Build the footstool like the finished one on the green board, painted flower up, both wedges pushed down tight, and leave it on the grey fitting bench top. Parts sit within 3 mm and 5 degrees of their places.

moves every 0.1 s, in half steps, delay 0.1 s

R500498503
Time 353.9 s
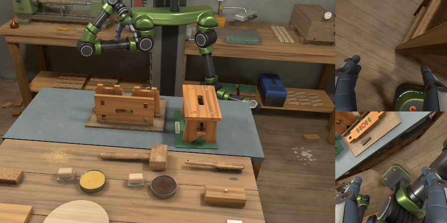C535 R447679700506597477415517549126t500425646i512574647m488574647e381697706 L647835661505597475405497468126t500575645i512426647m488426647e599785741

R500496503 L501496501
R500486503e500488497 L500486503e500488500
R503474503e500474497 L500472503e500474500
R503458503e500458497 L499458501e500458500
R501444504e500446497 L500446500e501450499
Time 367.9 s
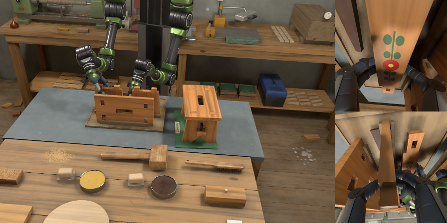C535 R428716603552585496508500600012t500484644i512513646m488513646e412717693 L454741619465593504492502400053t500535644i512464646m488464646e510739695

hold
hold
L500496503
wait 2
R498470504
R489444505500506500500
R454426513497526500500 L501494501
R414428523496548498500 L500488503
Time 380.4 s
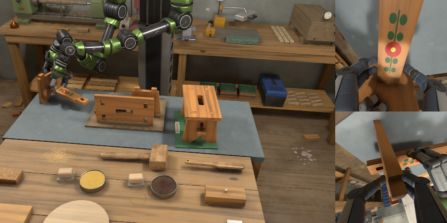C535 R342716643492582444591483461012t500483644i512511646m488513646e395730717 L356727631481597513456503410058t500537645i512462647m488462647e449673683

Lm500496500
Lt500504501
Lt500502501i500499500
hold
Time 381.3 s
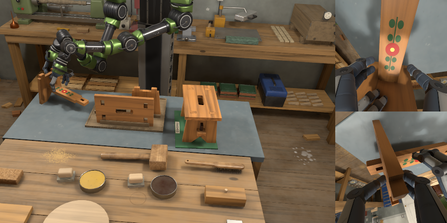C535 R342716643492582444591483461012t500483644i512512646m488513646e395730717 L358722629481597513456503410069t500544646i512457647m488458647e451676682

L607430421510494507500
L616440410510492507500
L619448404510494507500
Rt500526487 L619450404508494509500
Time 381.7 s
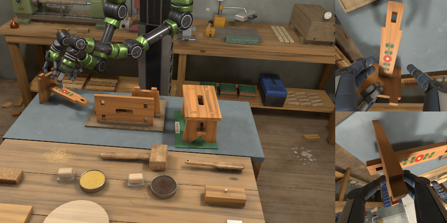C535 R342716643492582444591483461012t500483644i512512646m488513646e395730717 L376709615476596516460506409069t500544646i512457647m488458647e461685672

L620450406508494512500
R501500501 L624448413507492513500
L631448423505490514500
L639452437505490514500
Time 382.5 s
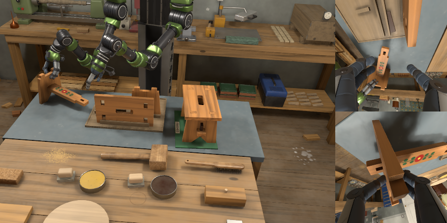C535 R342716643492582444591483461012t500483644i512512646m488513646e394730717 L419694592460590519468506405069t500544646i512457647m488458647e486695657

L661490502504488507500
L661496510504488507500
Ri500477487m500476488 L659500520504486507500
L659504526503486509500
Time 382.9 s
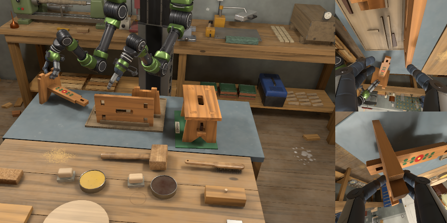C535 R342716643492582444591483461012t500483644i512512646m488513646e394730717 L446692591455588517475506403069t500544646i512457647m488458647e501705655

L658506530501484510500
L653512528498484510500
L646518524495484510500
L633522518494486508500
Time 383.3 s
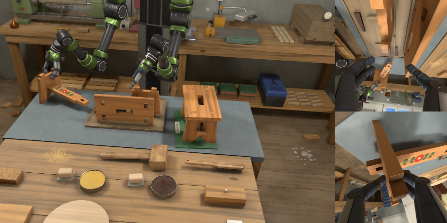C535 R342716643492582444591483461012t500483644i512512646m488513646e395730717 L472694596448585513483504402069t500544646i512457647m488458647e516715659

L616522512493488507500
L595520507494490506500
L571516505496492504500
L548512501
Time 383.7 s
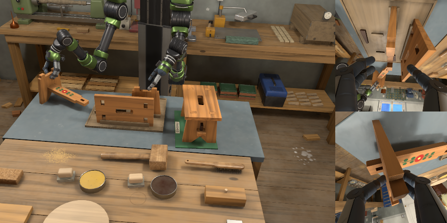C535 R342716643492582444591483461012t500483644i512512646m488513646e395730717 L491697597444583505490500400069t500544646i512457647m488458647e527721663

L530506502499496501500
L516504502
hold
hold
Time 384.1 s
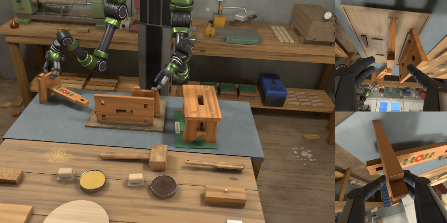C535 R342716643492582444591483461012t500483644i512512646m488513646e395730717 L496699597443582503493499400069t500544646i512457647m488458647e529722665

L501498501
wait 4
L497498503
hold
hold
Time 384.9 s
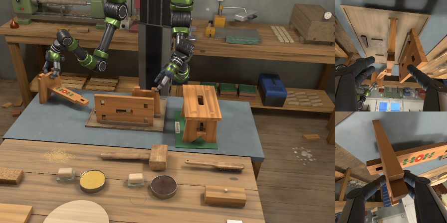C535 R342716643492582444591483461012t500483644i512512646m488513646e395730717 L496699597443582503493499400069t500544646i512457647m488458647e529722665

hold
hold
L494508503t500495500i500505500m500505500
L489516503
L483524502t500495500m500505500
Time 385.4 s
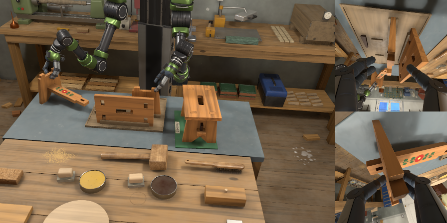C535 R342716643492582444591483461012t500483644i512512646m488513646e395730717 L495700597443582503493499400063t500540646i512460647m488461647e529723665

Rt500526488i500476487m500476487 L482526504t500495500i500505500m500505500
L482526504t500495500i500505500m500505500
L482526504t500495500i500505500m500505500
L483524502t500495500i500506500m500505500
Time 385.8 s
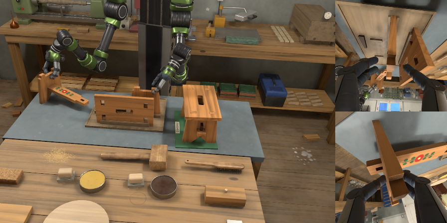C535 R342716643492582444591483461012t500483644i512512646m488513646e395730717 L492704597443582503493499400053t500536646i512465647m488465647e527724667

L482526504t500495500i500506500m500505500
L482524504t500495500i500506500m500505500
L482524504t500495500i500506500m500505500
L483526502t500495500i500506500m500505500
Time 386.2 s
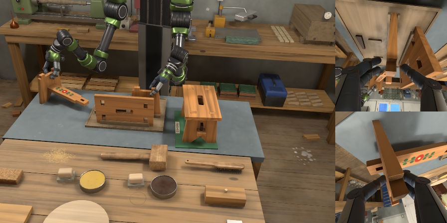C535 R342716643492582444591483461012t500483644i512512646m488513646e395730717 L488709598443582503493499400040t500529646i512472647m488472647e526727671

L483526502t500495500i500506500m500505500
L483526502t500495500i500506500m500505500
L482524504t500495500i500506500m500505500
L483524505499500501500t500495500i500506500m500505500
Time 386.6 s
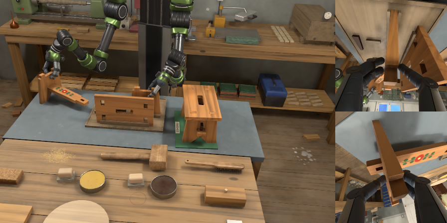C535 R342716643492582444591483461012t500483644i512512646m488513646e395730717 L486713598443582504493499400027t500523646i512479647m488478647e524729674

L484520504t500495500i500506500m500505500
L490514504t500495500i500506500m500505500
Lt500495500i500507499m500505500
L499502501t500495500i500504499m500505500
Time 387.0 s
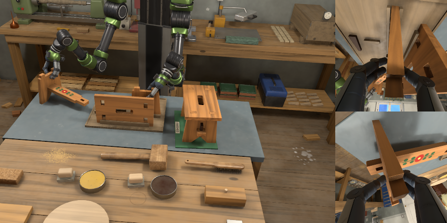C535 R342716643492582444591483461012t500483644i512512646m488513646e395730717 L483716598443582503493499400016t500517646i512485647m488484647e524731676

Lt500500499i500501499m500505500
Lt500494498i500506498m500504499
Lt500482492i500515494m500512495
Lt500472486i500522490m500519491
Lt500470483i500525488m500522489
hold
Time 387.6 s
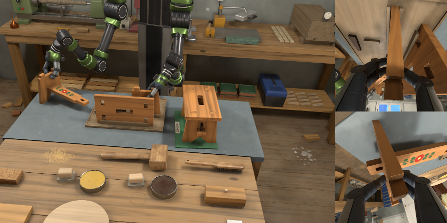C535 R342716643492582444591483461012t500483644i512512646m488513646e395730717 L483716598443582503493499400012t500515645i512486647m488486647e524731676

Lt500472484
Lm500523489
hold
R499500501 L499484501
R497500503499500496500 L497456503
R493500507496500493500t500525489m500475487 L473434504500492500500
R488498508493500487500 L436424505501480499500
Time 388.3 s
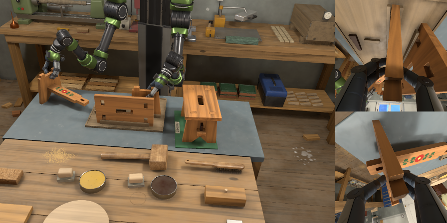C535 R342716643492582444590482461012t500483644i512512646m488513646e394730717 L483713598443582503493499400012t500515645i512486647m488486647e523729673

R483498511491500484500 L394434510504466499500
R478498512491500481500 L364454513506456500500
R478498512489500480500 L350474519506450500500
R480498514491500481500 L345486523504448499500
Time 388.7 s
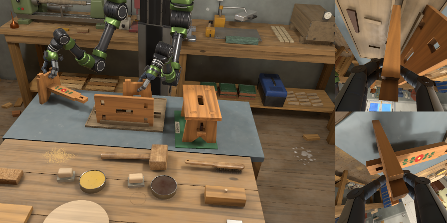C535 R339716645499580440589473462012t500483644i512511646m488513646e390730718 L466703599444582494512501401011t500514644i512486647m488486647e509725671

R484498512491500484500 L344494527504446499500t500473486i500526488m500523488
R488500508493500487500 L345494528501444499500
R493500507495500491500 L345498531500440497500
L346500535497436497500
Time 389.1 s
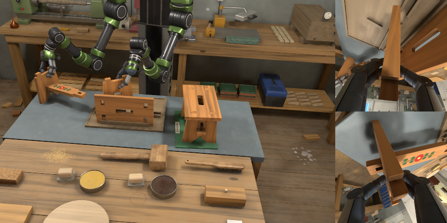C535 R337716646505577437586465464012t500483644i512511646m488513646e388729720 L443703602447583482538504408011t500514644i512486647m488486647e495722675

R501498501 L353506543494432497500
L364512551489434497500
L383520553486440497500
L401530547486450497500
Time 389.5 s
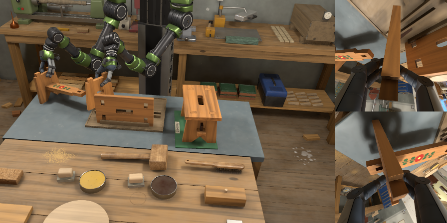C535 R336716646507576436586463464012t500483644i512511646m488513646e387729720 L417704608460583462569501428011t500514644i512486647m488486647e476716683

L426532529490462498500
L450530506496476498500
L473522489501486499500
L488514487
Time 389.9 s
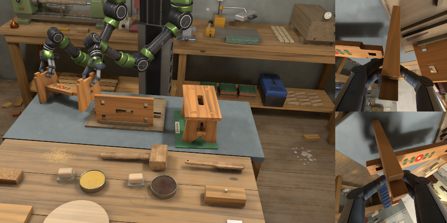C535 R336716647507576436586463464012t500483644i512511646m488513646e387729720 L403709613473581449585496447011t500514644i512486647m488486647e466711690

L495506491503496500500
hold
hold
L504498502
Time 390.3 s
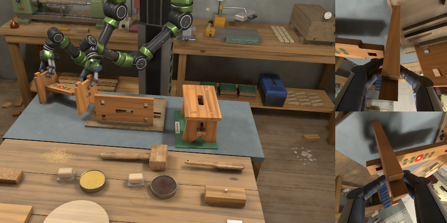C535 R336716646506577436586463464012t500483644i512511646m488513646e387729720 L401711611475582449587496450011t500514644i512486647m488486647e464708689

L504498502
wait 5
L504496502t500474486i500526487m500524487
hold
hold
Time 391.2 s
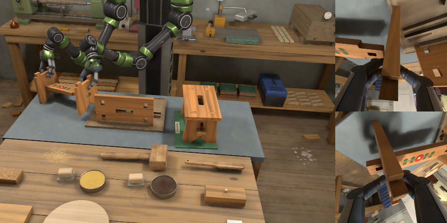C535 R336716646507577436586463464012t500483644i512511646m488513646e387729720 L401712611475582449587496450011t500514644i512486647m488486646e464708688

L500498506496500498500
L497498508494500497500
L495498510
L496498507
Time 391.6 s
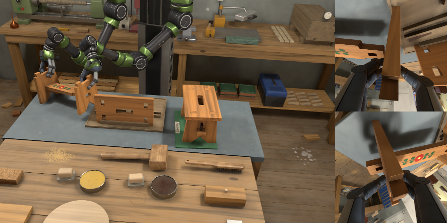C535 R336716646507577436586463464012t500483644i512511646m488513646e387729720 L400712612476582448587494450011t500514644i512486647m488486646e464708689

L496498507
L494498506
L493496507
L491496508
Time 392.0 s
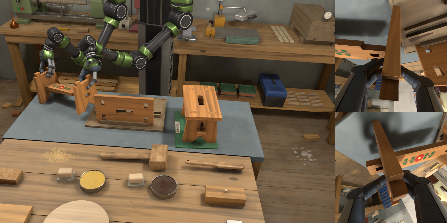C535 R336716646507577436586463464012t500483644i512511646m488513646e387729720 L399712612476582447587494451011t500514644i512486647m488486646e463708690

L490498510
L488500511
L488500511
L490498510
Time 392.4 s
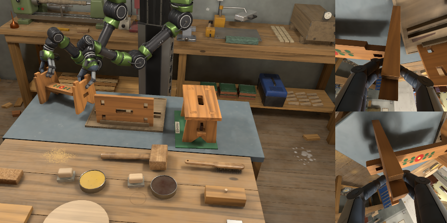C535 R336716646507577436586463464012t500483644i512511646m488513646e387729720 L397712614476582447587494450011t500514644i512486647m488486646e462707690

L493496507t500475487
hold
hold
hold
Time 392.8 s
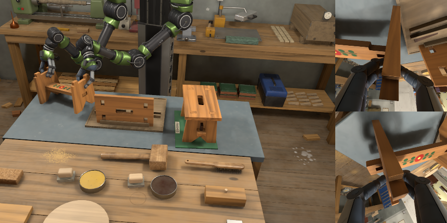C535 R336716646507577436586463464012t500483644i512511646m488513646e387729720 L395712615476582447587494450011t500514644i512486647m488486646e461706691

L496498504
L487498510
L474500516
L467500520500498500500
L465502522
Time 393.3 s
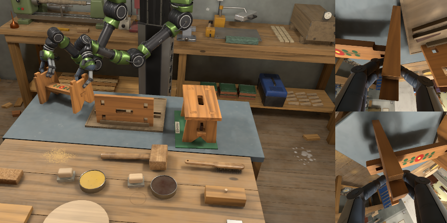C535 R336716646507577436586463464012t500483644i512511646m488513646e387729720 L392713616476582447587494451011t500514644i512486647m488486646e459704692

L468500522
L475500518
L483498514
R506498500501500501500 L491500508501502504500
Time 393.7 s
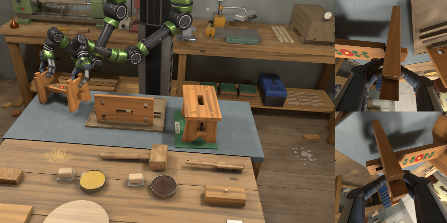C535 R336716646507577436586463464012t500483644i512511646m488513646e387729720 L387713619477582447587493451011t500514644i512486647m488486646e457701693

R509498497504500504500 L498504504503502506500
R514498495505500509500 L508512500504500507500
R520498492505500511500 L514514498505500509500
R521498491505500511500 L516516496504500510500
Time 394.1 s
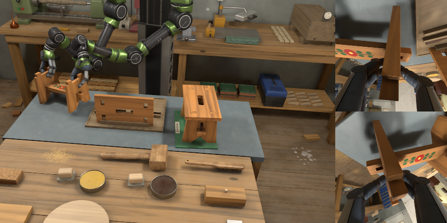C535 R337716646503578438587468463012t500483644i512511646m488513646e389729719 L387715619474582449587497451011t500514644i512486647m488486646e458702693

R520498492505500511500 L516514496504500510500
R519498493504500510500 L513512496503500509500
R514498495504500507500 L510508499503500506500
L506506500
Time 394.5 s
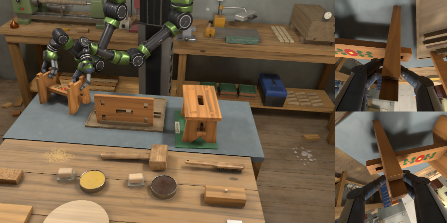C535 R340716645498580440589474462012t500483644i512511646m488513646e391730718 L388718618470582451587502451011t500515644i512486647m488486646e460705692

R506498500501500501500
L503500503
hold
hold
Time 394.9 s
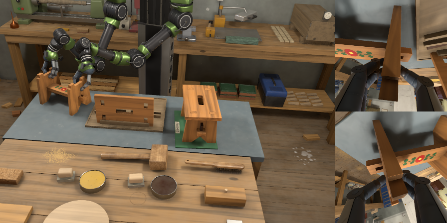C535 R340716644497581441589475462012t500483644i512511646m488513646e392730718 L389718618469582451587503451011t500515644i512486647m488486646e461706692

hold
R503500500t500513496i500487494m500487494 L501500501t500487495i500514494m500513494
Rt500500501i500499500m500499500 Lt500499500i500501500m500501500
Rt500499500i500501500m500501500 Lt500501500i500499500m500498500
Rt500498500i500503500m500502500 Lt500502500i500497500m500497500
